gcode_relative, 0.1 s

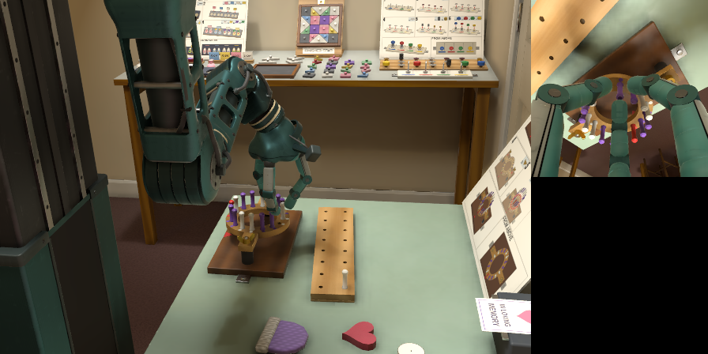R 147 331 113, 0 1 -100, -93 -38 0, 20, tips 0 -18 152, 16 9 153, -16 9 152. Base. Camera 336 -643 595, -19 90 -40, 98 19 -5

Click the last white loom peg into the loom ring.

G91 G1 X18.9 Y-16.3 Z-1.7 A0.0 B0.0 C-4.0 S20.1
